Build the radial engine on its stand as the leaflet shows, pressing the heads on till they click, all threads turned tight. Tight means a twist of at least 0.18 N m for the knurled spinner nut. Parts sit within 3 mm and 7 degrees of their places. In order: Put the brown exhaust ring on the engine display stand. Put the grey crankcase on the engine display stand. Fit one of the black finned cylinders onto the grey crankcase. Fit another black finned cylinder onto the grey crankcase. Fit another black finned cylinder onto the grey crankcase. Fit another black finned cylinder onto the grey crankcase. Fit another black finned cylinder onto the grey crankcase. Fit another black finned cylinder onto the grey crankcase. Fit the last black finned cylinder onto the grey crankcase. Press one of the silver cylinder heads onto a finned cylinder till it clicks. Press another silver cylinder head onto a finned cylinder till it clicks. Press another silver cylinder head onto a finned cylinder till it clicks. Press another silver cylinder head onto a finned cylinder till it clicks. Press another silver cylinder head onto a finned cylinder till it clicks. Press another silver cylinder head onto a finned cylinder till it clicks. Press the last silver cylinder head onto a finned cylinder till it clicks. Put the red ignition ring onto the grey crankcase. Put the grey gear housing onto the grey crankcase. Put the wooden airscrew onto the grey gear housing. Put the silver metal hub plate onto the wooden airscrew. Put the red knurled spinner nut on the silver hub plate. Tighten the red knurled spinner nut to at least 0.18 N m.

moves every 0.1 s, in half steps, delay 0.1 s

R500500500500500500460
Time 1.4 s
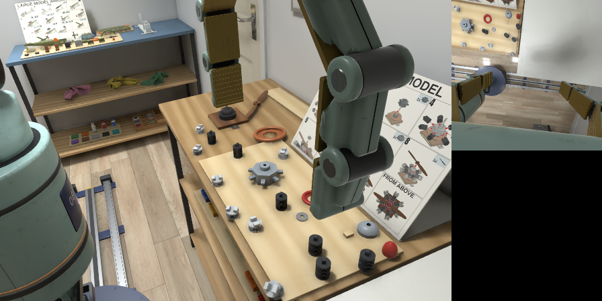C532 R508535319500600500537500407176e425385372

R501506516500500500460
R503516538500498500460
R506528566500496500460
R508536584500492500467
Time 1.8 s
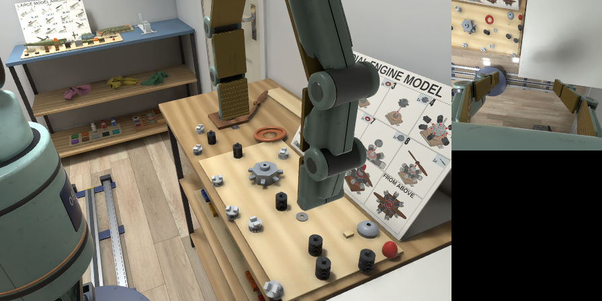C532 R509538326500600500539500408135e426385374

R508540598500488500500
R507540602500484500500
R507540602502480500500
R507542602502476500500
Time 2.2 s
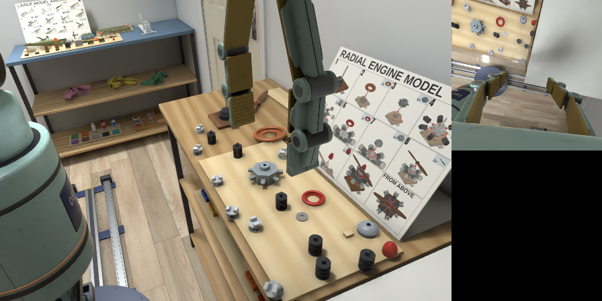C532 R510547348500600498549498413116e429385382

R509542604502474500500
R509542604502476500500
R507542602504476499500
R507542602504476499500
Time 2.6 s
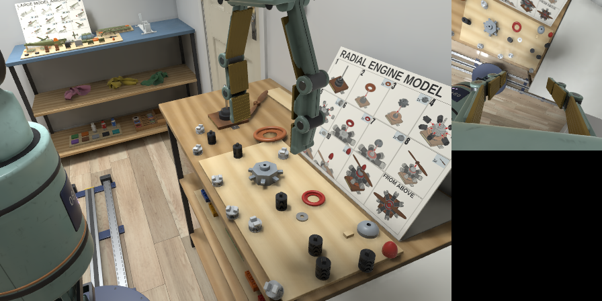C532 R512556369500600496564498423116e434386391

R507542604504476499500
R509542604504474499500
R509542602504474499500
R509542602504476499500
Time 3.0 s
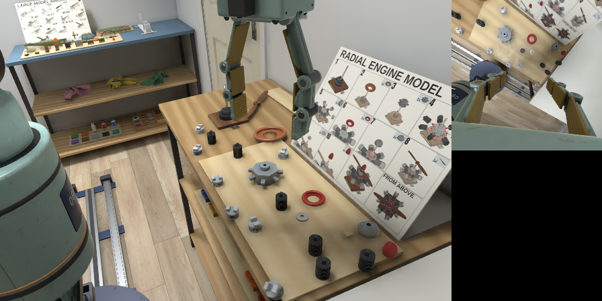C532 R514565391500600496577497436116e441388400

R509542604504476499500
R507542604504476499500
R509544604504474499500
R509544604504474499500
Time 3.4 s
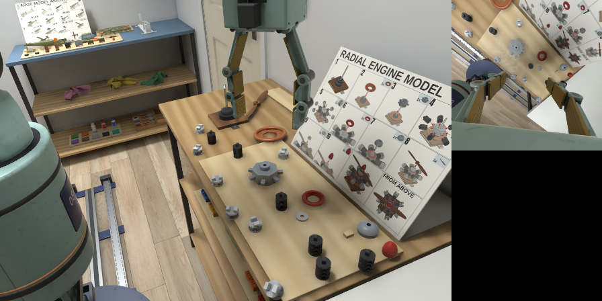C532 R515574413501600495587497451116e449392412

R509544602504476499500
R509542602504476499500
R509544604504476499500
R509544604504474499500
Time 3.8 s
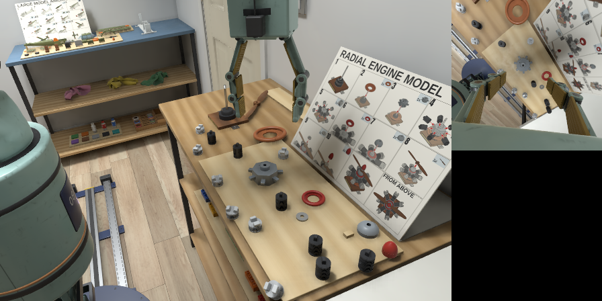C532 R517583435501600494594497467116e457398425

R509546604504474499500
R509544602504476499500
R509546602504476499500
R509548602504476499500
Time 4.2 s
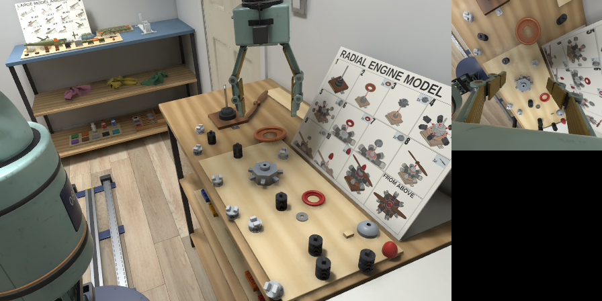C532 R519593457502600494599497484116e463406441

R511550602504476499500
R511550600504478499500
R510554596504484499500
R509558592504488499500
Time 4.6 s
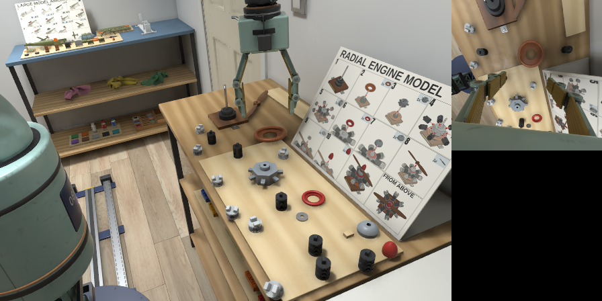C532 R521604477502600494600498500116e469416456

R509562570504492499500
R506560542
R505544517
R501520504
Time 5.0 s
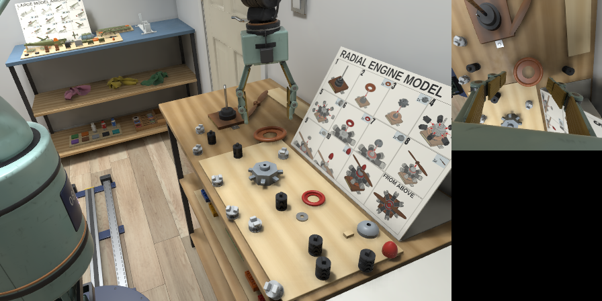C532 R522616488502600494600498503116e475425466

hold
hold
R502504502
R505518505497500496500
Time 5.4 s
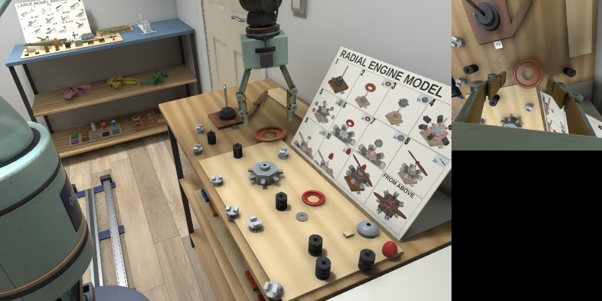C532 R522616488503600496600497503116e475425466

R506536511493498493500
R504546509493498493500
R502542502497500496500
R502532498
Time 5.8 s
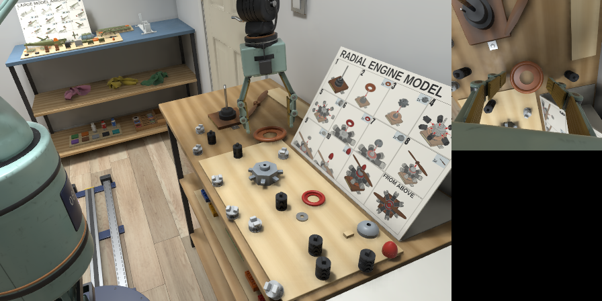C532 R522624489506599492600494504116e478432471

R502522500
R500510500
hold
hold
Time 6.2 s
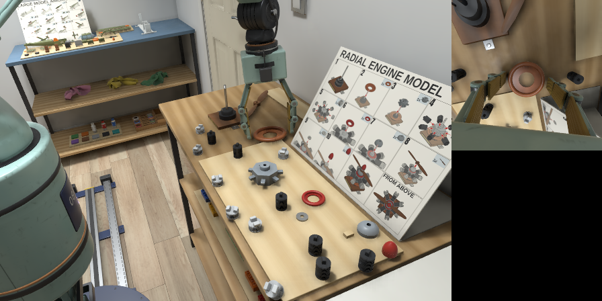C532 R523627489506600492600494504116e480434472

hold
R500500500500500500486
hold
hold
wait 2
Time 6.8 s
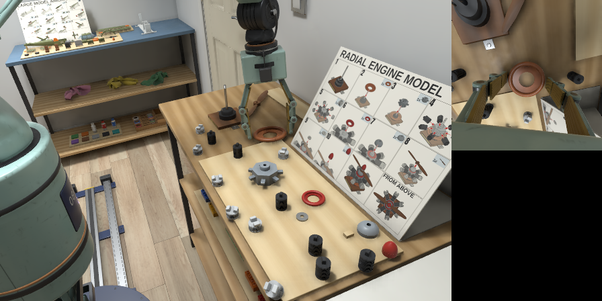C532 R523627489506600492600494504105e480434472

hold
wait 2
R500476500
R496448503
R485420515502496502500
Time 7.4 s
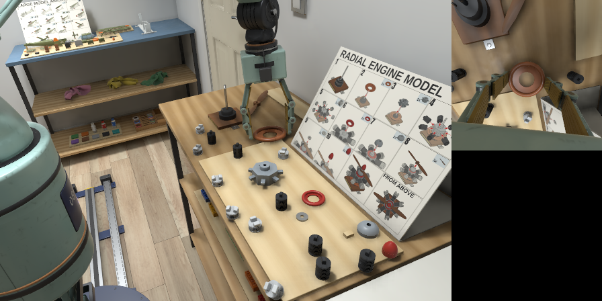C532 R523624489506600492600494504103e477430470

R469414532503494504500
R456414547503492504500
R446418557505490503500
R440426562505490505500
